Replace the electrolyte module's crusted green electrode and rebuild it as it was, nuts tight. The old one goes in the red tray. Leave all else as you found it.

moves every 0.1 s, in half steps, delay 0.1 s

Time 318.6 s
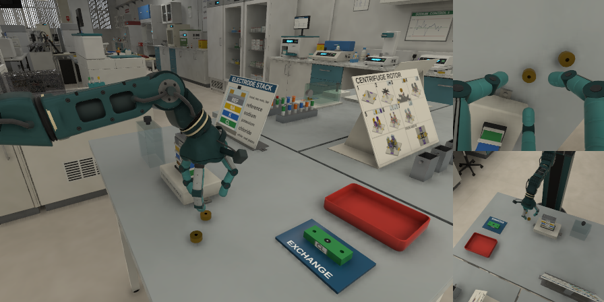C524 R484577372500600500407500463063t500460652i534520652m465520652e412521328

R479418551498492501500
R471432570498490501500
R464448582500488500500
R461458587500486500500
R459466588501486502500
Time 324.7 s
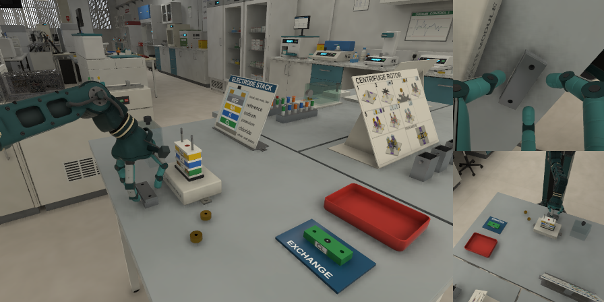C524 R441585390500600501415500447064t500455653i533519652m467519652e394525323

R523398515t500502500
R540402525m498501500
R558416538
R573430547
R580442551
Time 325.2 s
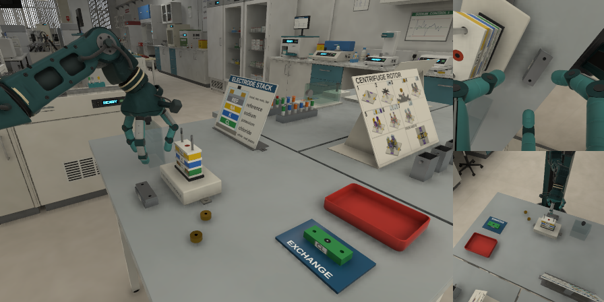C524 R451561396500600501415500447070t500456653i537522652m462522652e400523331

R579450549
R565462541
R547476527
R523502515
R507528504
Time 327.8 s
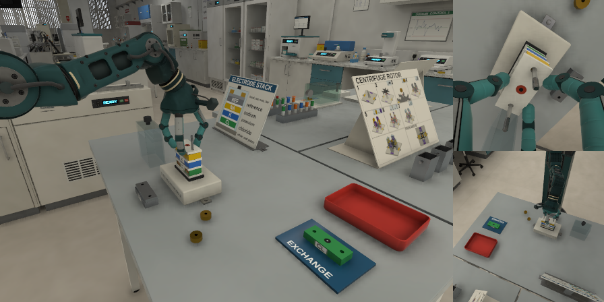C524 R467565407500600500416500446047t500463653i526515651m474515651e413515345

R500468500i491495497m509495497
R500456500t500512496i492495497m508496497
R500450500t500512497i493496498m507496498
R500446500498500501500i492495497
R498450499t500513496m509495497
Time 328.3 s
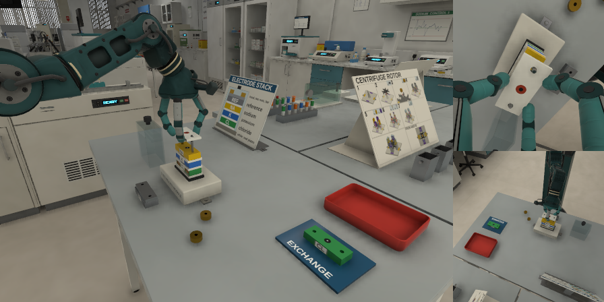C524 R467555407501600500416501446047t500463653i525515651m475515651e413514346

R488468493i491495497
R477492485
R463524477
R453550471
R446568467
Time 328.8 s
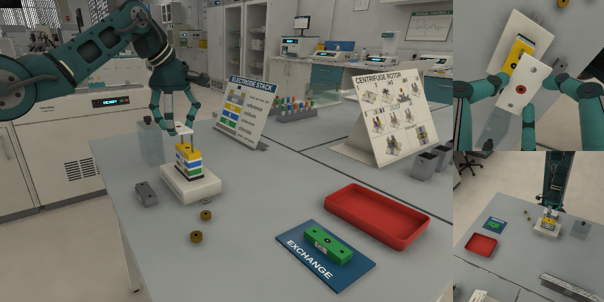C524 R462552403500600500416500446047t500463652i525515651m475515651e411516344

R443576464
R441578464
R443578464
R447572467
R454566469
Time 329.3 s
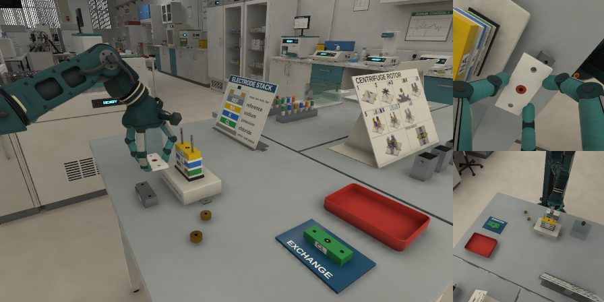C524 R447572394500600500416500446047t500463652i525515651m475515651e399523330

R471552483
R488540493
R498522499
hold
hold
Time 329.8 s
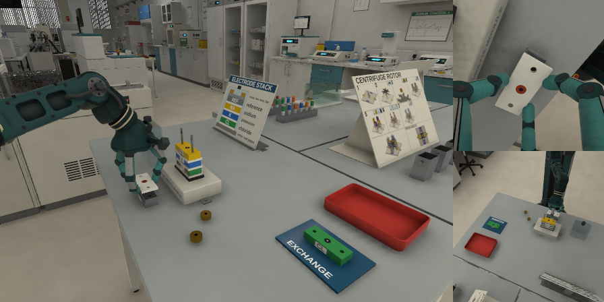C524 R442583391500600500416500446047t500463652i525515651m475515651e394525324

hold
R499512498502502499500
R499522498503502497500
R499524498
R500516500
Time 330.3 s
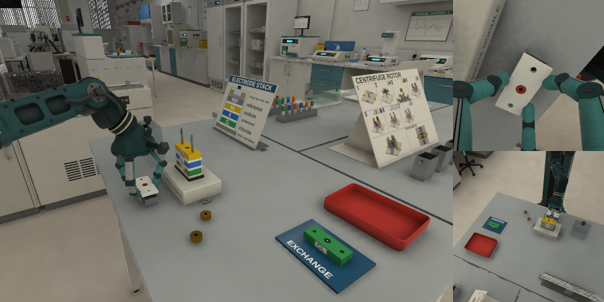C524 R442586390501600501415502447047t500463652i525515651m475515651e394525323

R500508500
hold
R500500500
hold
Rt500513497m508495497
R500500500500502500500t500508498i496498499m503498499
Rt500500499i506503501m494503501
Rt500494500i512507502m488507502
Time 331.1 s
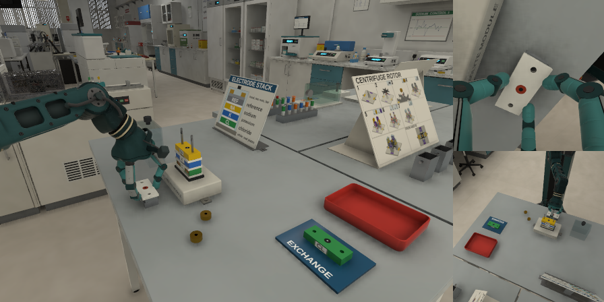C524 R442587390502600501415502447047t500463653i525515651m475515651e394525323

R500498500t500494500i512507501m488507501
Rt500494500i509505500
R500494500t500498500i504502500
R500480500m499500500
R502464501499498502500
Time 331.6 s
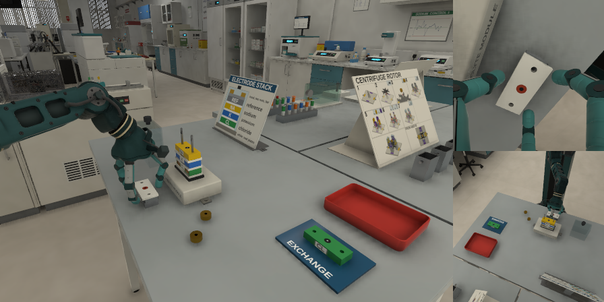C524 R442587390502600501415502447072t500456652i538522652m462522652e394525323

R510438508i499500500
R525418516
R545416529
R564424539
R572432545499500502500
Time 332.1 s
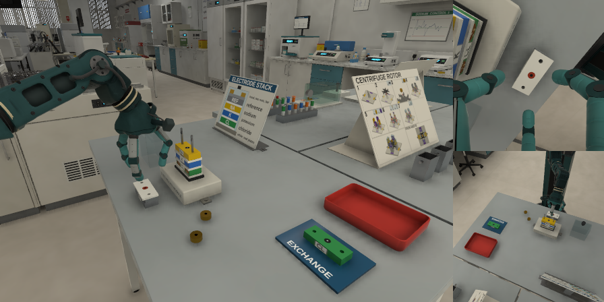C524 R446570394501600501415501447071t500456652i538522653m462522652e397524328

R574434544
R567438542
R560444538
R542462526
R525484516
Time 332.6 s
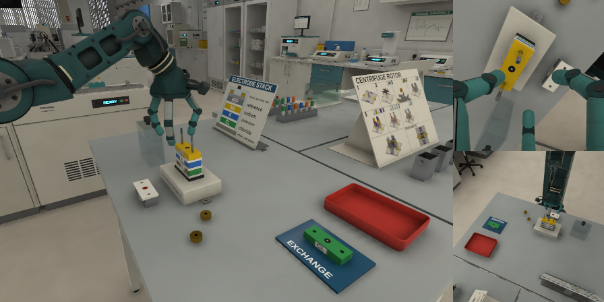C524 R464554405499600500415499447071t500456652i538522653m462522652e412515344

R510518506
R502544501
R499560498
R500560500
R500550500
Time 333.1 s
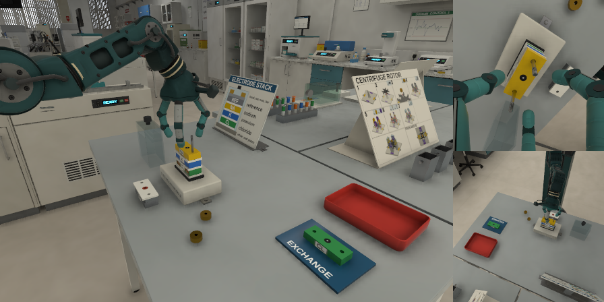C524 R468559407499600500415499447071t500456652i538522653m462522652e414514346

R500534500
R500516500
hold
hold
R500500500t500503500i497499500m502499500
R500500500499500498500t500508500i493496500m507496500
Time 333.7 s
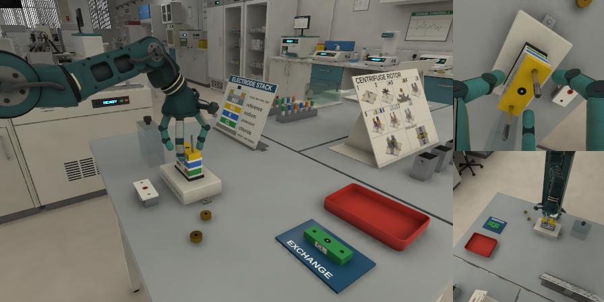C524 R468567407500600500415500447071t500456652i538522653m462522652e413515345

Rt500512500i489494500m510494500
Rt500511500i490494500m510494500
Rt500503499i495497499m504498499
Rt500506498i492495497m508495497
Rt500510496i488493494m512493495
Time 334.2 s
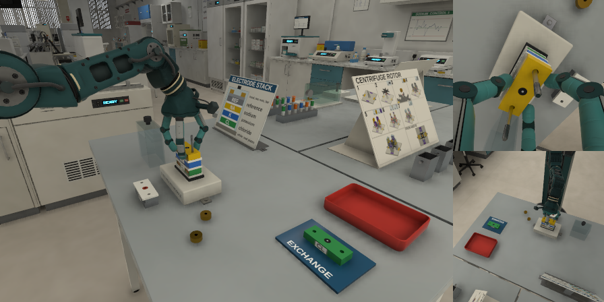C524 R468567407501600500415500447048t500467653i527516653m472516652e413515345

Rt500511497i488493495
Rt500512497i490494497
Rm509495497
hold
Ri492495497m508495497
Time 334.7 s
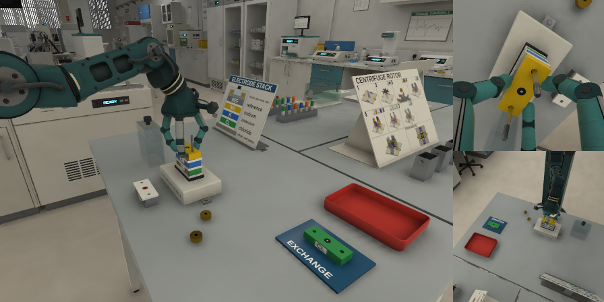C524 R468567407501600500415500447040t500467652i522513651m477513650e413515345

R500498500
R500494500
R500480500
R500466500
R500454500
R500448500
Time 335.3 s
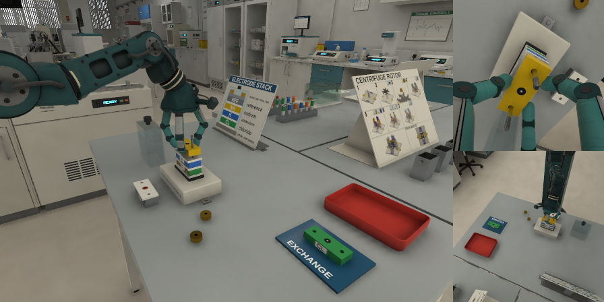C524 R468563407501600500415501447040t500467653i522513651m477513650e413515345

R500446500i492495497m507495498
R500446500i493495497m507495498
R496448501i493494497m507495498
R488454503t500513496i493494497m507494497
R471478506i493494497m507494497
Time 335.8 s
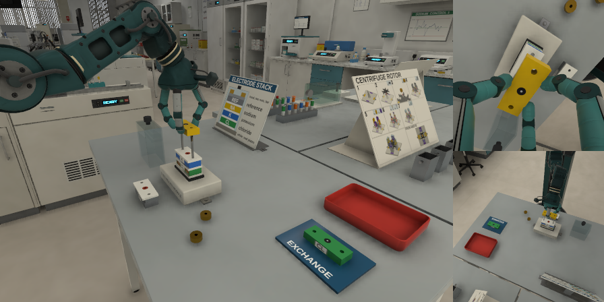C524 R467550407501600500415501447040t500467653i522513651m477513651e414513347

R453506509i493494497m507494497
R435536511i493494497m507494497
R423552515i493494497m507494497
R417562514i493494497m506494497
R417564514i493494497m506494497
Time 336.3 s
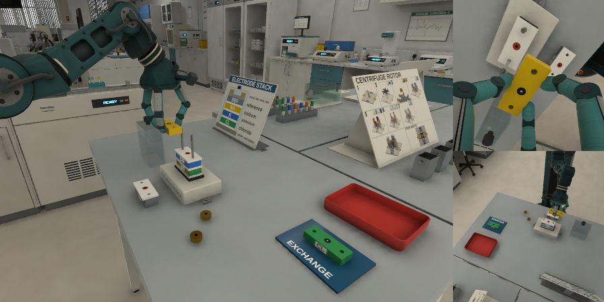C524 R454553409501600500415501447040t500467653i522513651m477513651e407516346

R417564514i493494497m506494497
R419564514i493494497m506493497
R429566513i493494497m506493497
R441570510i493494497m506493497
R456572508i493493497m506493497
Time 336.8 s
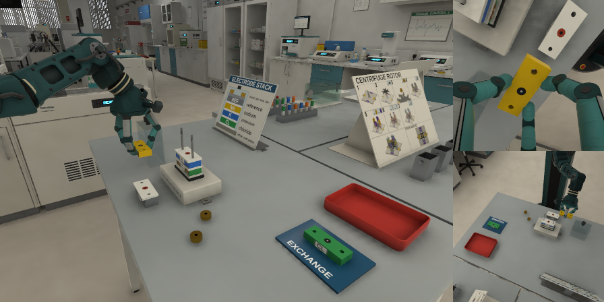C524 R433570413501600500415501447040t500467653i522513651m477513651e397520342

R471572506i494493497m506493497
R484566502i494493497m506493497
R492558500i494493497m506493497
R498542501i494493497m506493497
R500524500i494493497m506493497
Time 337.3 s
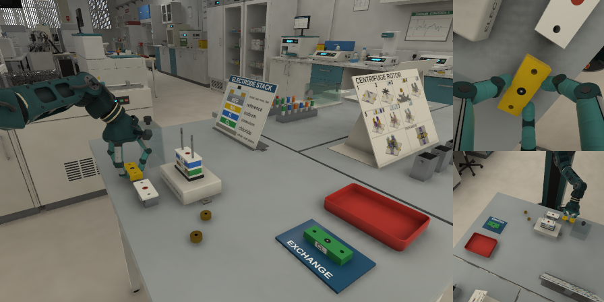C524 R426588414501600500415500447040t500467653i522513651m477513651e395520342

R500510500i494493497m506493497
Ri494493497m506492497
Ri494493497m506492497
Ri494493497m505492497
Rt500510497i496495498m504494498
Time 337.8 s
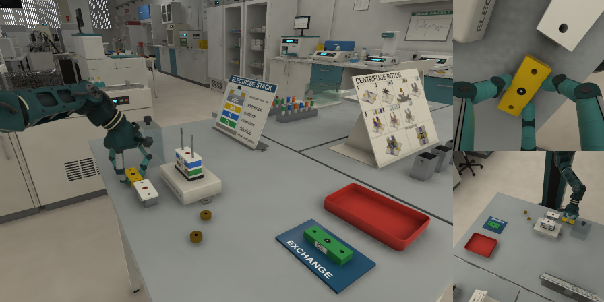C524 R426591415501600500415500447040t500467653i522513651m477513651e395520342

Rt500503499i498498499m501498499
R502500499500502500500t500499500i501500500m499500500
Rt500499500i501501500m499501500
Rt500499500i502501500m498501500
R500498500t500498500i502501500m498501500
R500494500t500495499i507504500m493504500
R498482501500498500500t500490500i512507501m488507501
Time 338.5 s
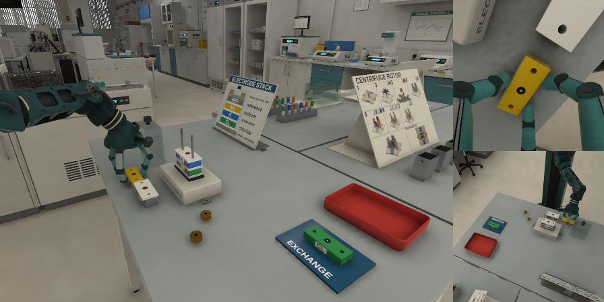C524 R426591415501600500415501447046t500464653i525514651m475515651e395520342

R500464500t500493500i511506501
R500436500t500497500i508504501m493504501
R500414500
R500400500
R502394499m499501500
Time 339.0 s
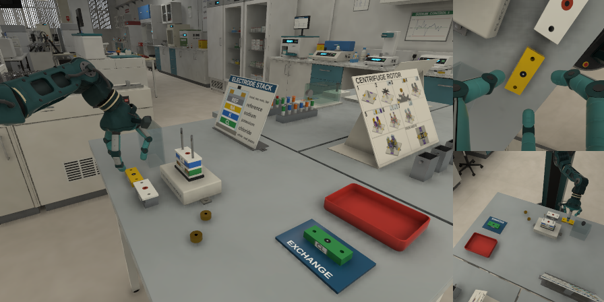C524 R426576414501600501415501447069t500456652i537521652m463521652e395521341

R510396499
R524402498
R551422490499500502500
R577444485
R595472483
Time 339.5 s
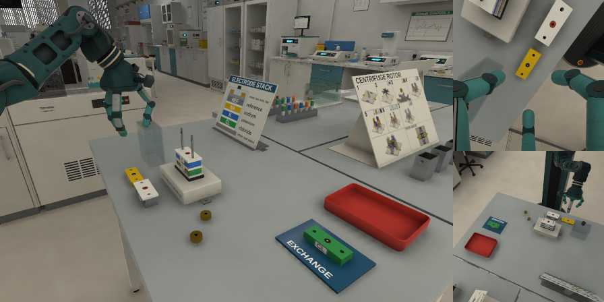C524 R433552413500600501415500447070t500456652i537522652m462522652e398519345

R604490480
R606500480
R602500481
R587500483
R569502486
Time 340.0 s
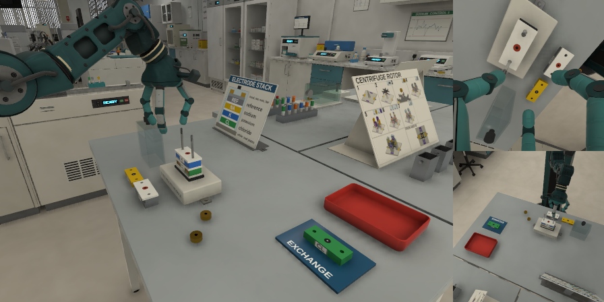C524 R460550408499600500415499447070t500456652i537522652m462522652e410515347

R541516491
R519534495
R504554499
R500564500
R500568500
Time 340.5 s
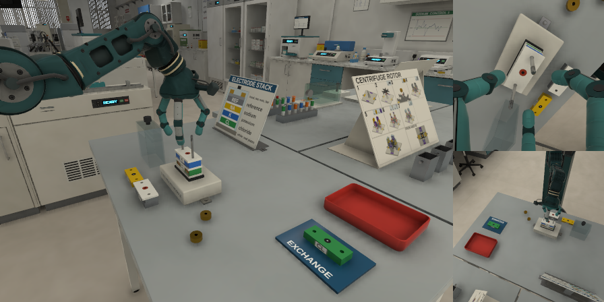C524 R467558406499600500415499447070t500456652i537522652m462522652e414514346

R500562500
R500548500
R500530500
R500514500
hold
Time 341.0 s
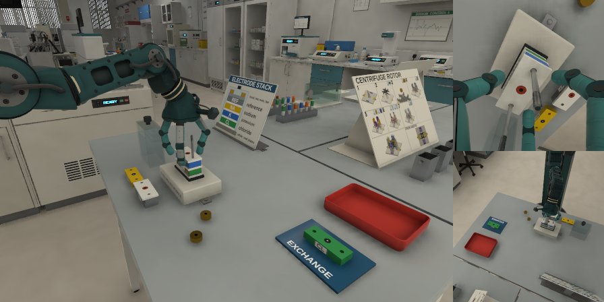C524 R468570406500600500415500447070t500456652i537522652m462522652e413515345

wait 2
R498500501500498500500t500506500i496498500m504497500
R499500502t500510500m509495500
Rt500505500i496498500m504498500
Rt500505500i496498500m504498500
Rt500499500i496498500m503498500
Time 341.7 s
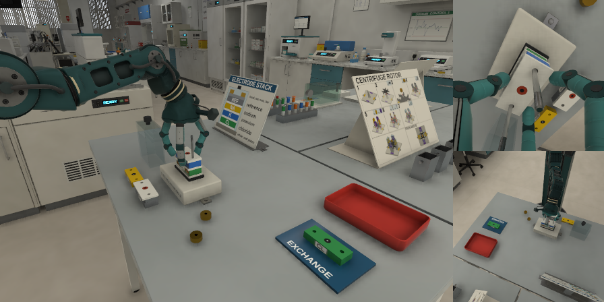C524 R467571407500600500416500446059t500463653i534520652m468518652e413515345

Ri496498500
Rt500505499i496498499m504498499
Rt500511497i491495497m509495497
Rt500513496i488493495m513493495
Ri489494496
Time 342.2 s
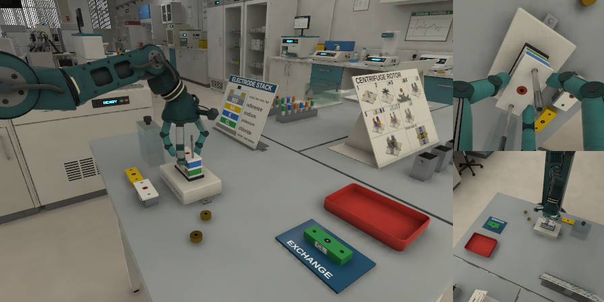C524 R467571407500600500416500446052t500464653i529517652m471517652e413515345

R500496500t500514496i490494497
R500492500i493496498m507496498
R500478500
R500466500
R500454500
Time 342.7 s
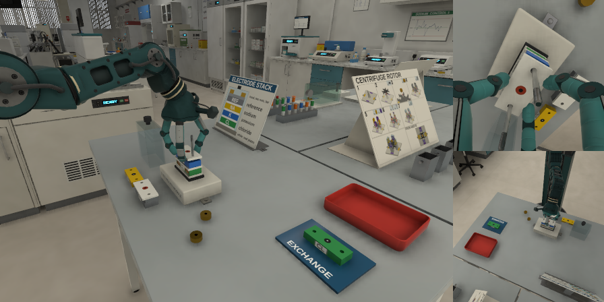C524 R467569407500600500416500446047t500463652i526515650m475514651e413515345

R500448500i494495498m507495498
R500446500i494495498m507494498
R500446500i494495498m506494498
R498446501i494494498m506494497
R492448502i494494498m506494497
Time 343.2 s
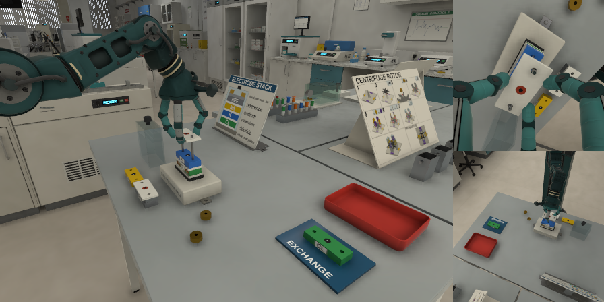C524 R467556407500600500416500446047t500463652i526515651m475514651e414514346

R474466505500500500500i495494498m506493497
R455490508i495494498m506493498
R433522512i495493498m505493498
R419544516i495493498m505493498
R412552518i495493498m505493497
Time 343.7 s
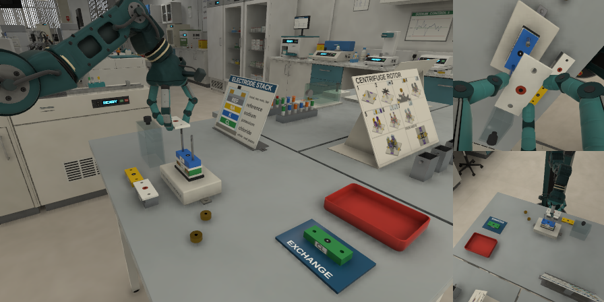C524 R458550408500600500416500446047t500463652i526515651m475514651e410515346

R410554518i496493498m505493497
R410556518i496493498m505493497
R413558515i496493498m504493498
R427562513i496493498m505492498
R443568511i496493498m505492498
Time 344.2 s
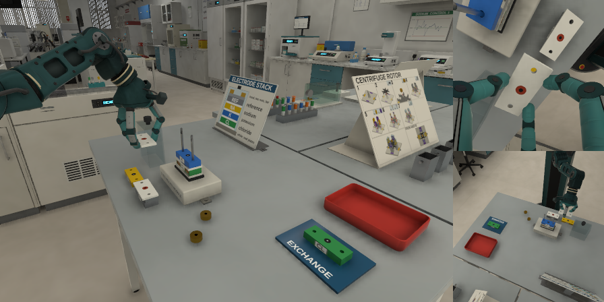C524 R435564413500600500416500446047t500463652i526515651m475514651e398520342

R460570507i496492498m505492498
R476568502i496492499m504492498
R488558501i497493499m504492498
R496544501i497493498m503492498
R501522502t500514496i498493498m502493498
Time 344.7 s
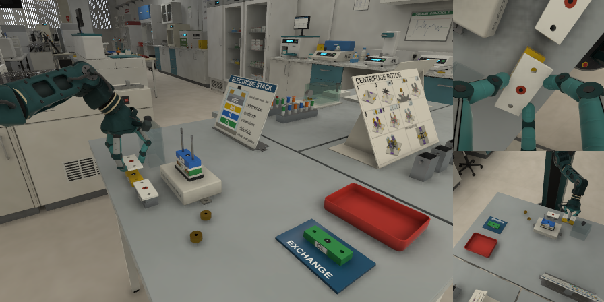C524 R426582415500600500416500446047t500463652i526515652m475514651e395520341

Rt500513497i499494499m501493499
Ri500494499m501494499
Ri499493499m502493499
R499502498i499494499m501493499
R501512498t500512497i500495499m501494499
R503522497499500498500t500511497i500495499m500495499
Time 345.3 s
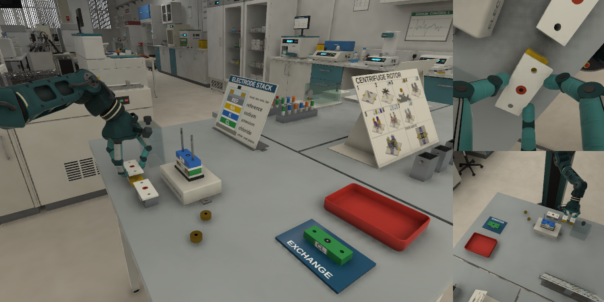C524 R426585415500600500416500446048t500463653i526515651m474515652e395520341

R503522497i501496499m500495499
R501516498i500496500m500495499
R500508500t500512496i499494499m502494498
R500504500t500514496i497493499m504493498
Ri497493498m503493498
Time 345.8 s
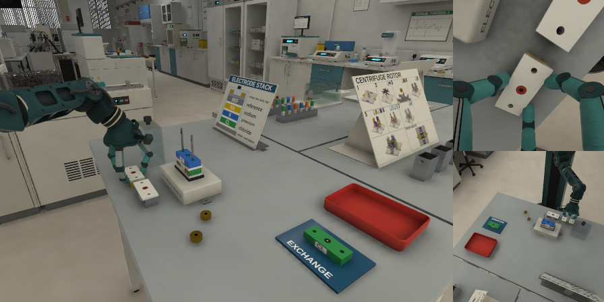C524 R426589414501600500416501446048t500463653i527516651m474515651e395520342

Rt500515496i496492498m504492498
Rt500511497i497494499m503494499
R500500500500502500500t500504499i499498500m501498500
Rt500499500i501500500m499500500
Rt500499500i501501500m499501500
R500498500t500499500i502501500m498501500
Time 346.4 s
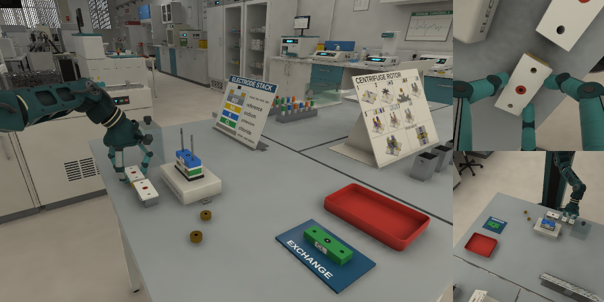C524 R426589414501600500415501447050t500461653i527515651m474515651e395520342

Rt500499500i503502500m497502500
R500494500t500495500i508504500m492504500
R499480498t500493500i509505501m491505501
R499462498t500496500m492504501
R500434500t500500499
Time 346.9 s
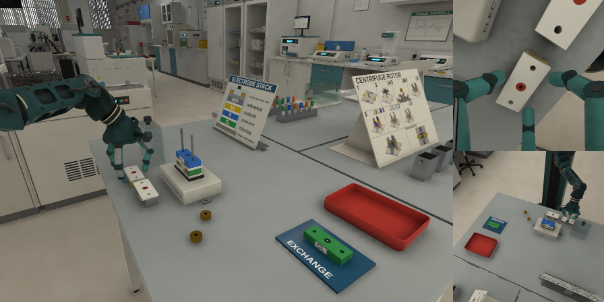C524 R426587414501600500415501447066t500455653i535520652m466520652e395520341

R501408502i502501500
R501394502498498501500t500501500
R502390499
R516394498499500502500
R534402495
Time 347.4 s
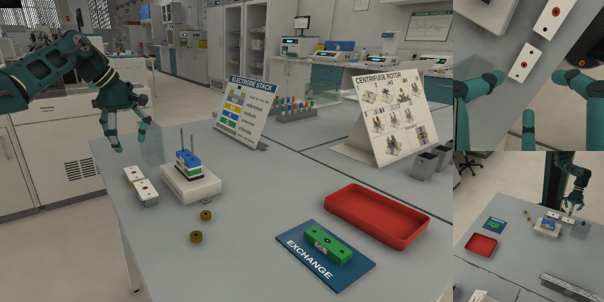C524 R426562414501600500416501446070t500456653i538522652m463521652e395520342

R561426490
R587452483
R604478480
R608494479
R606500480
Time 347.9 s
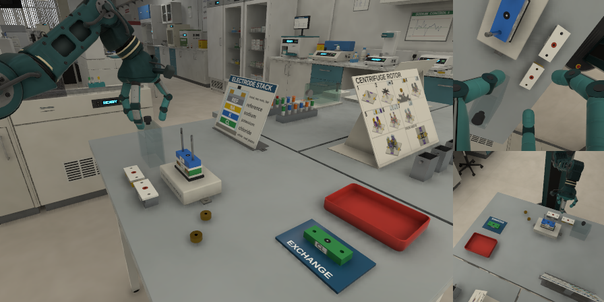C524 R446548411500600500416500446070t500456653i538522652m463521652e404517347

R601500481
R581502484
R557508489
R529528494
R510550497
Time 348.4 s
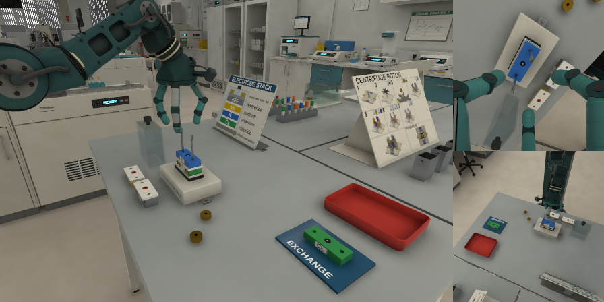C524 R467549407499600499416499446070t500456653i538522652m463521652e415513348

R498568499
R498572501
R500570500
R500564500
R500550500
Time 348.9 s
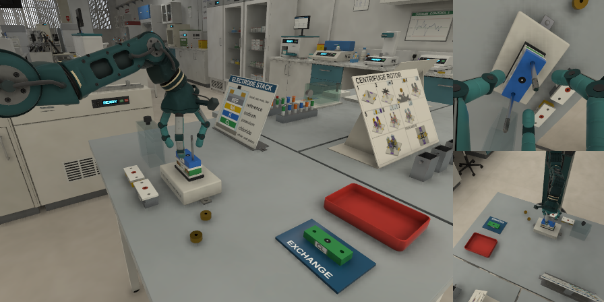C524 R468566406500600499416499446070t500456653i538522652m463521652e413515345

R500534500
R500516500
hold
hold
R500500500502500499500t500503500i498499500m502499500
R501500502t500509500i493496500m507496500
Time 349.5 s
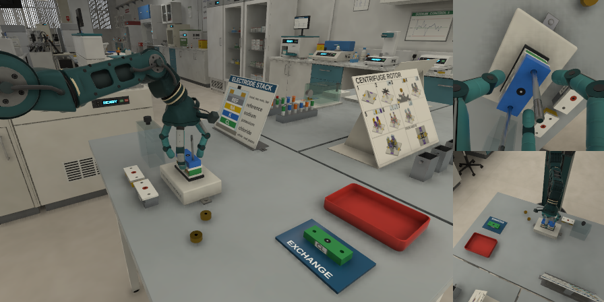C524 R468572406500600500416500446070t500456653i538522652m463521652e413515345

Rt500512500i490494500m510494500
Rt500511500i490494500m509495500
Rt500504499i495497499m505497499
Rt500507497i492495497m508495497
Rt500511496i488493495m513493495
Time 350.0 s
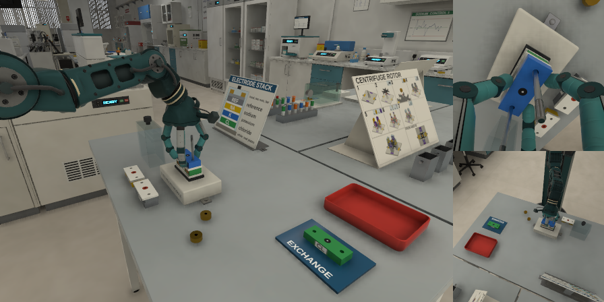C524 R468573407500600500416500446048t500468653i528516652m472516652e413515345

hold
Rt500512497
Ri494496498m506496498
Rt500513496i495496498m506496498
Ri495495498m506495498
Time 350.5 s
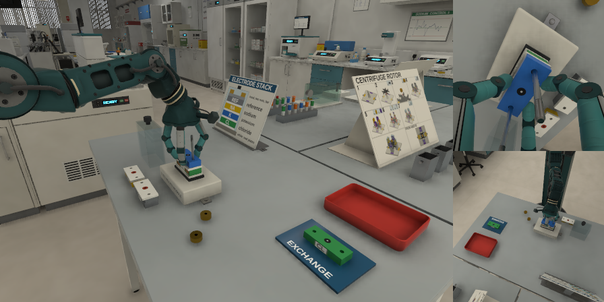C524 R468573407500600500416500446040t500467653i523513650m477513650e413515345

R500496500i495495498m506495498
R500492500i495495498m506494498
R500480500i495494499m505494498
R498466501i495494498m505494497
R500454500i496494498m505493497
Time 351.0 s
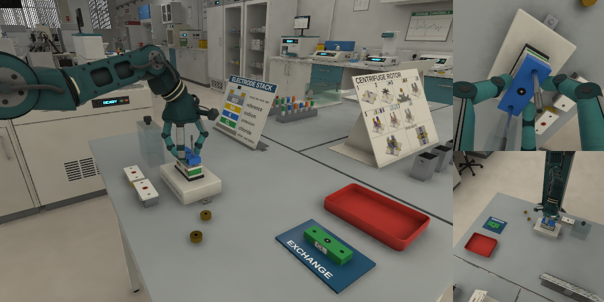C524 R468570407500600500416500446040t500467653i523513651m477513651e413515345

R500450500i496493497m505493497
R500446500i496493498m504493498
R500446500i496493498m504493498
R501446502i497493498m504492498
R500448500i497492498m504492498
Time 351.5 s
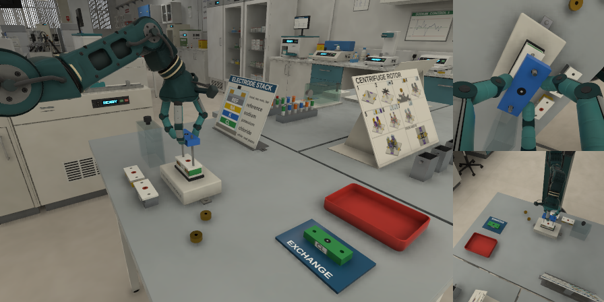C524 R467556407500600501416501446040t500467653i523513651m477513651e413514346

R498448494i497492498m504492498
R496454486500502500500i497492498m504492498
R494478471500504500500i497492498m503492497
R489508453498508501500i498492498m503492497
R485536436498510501500i498492498m503492497
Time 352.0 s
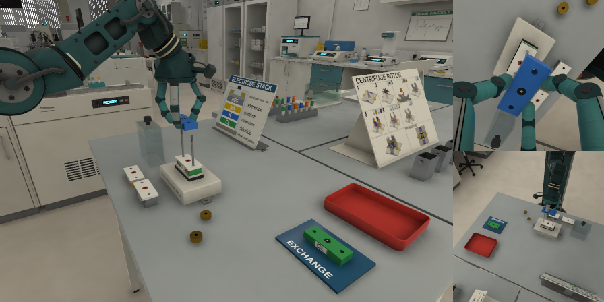C524 R467547403501600501414501448040t500467653i523513651m477513651e414514346

R480552425500510500500i498492498m503492498
R478562417500512500500i498492498m502492498
R478562417500512500500t500514495i499492498m502492498
R478562417500512500500t500513496i492495496m509495496
R478564419500512500500
